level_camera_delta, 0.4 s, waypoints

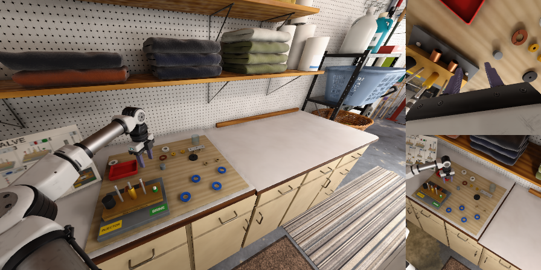R -263 424 482, 0 100 -1, 28 1 96, 51. Base. Camera 556, 0 51 86, 100 0 0

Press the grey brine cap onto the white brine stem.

R540552575501511501500 B500500500
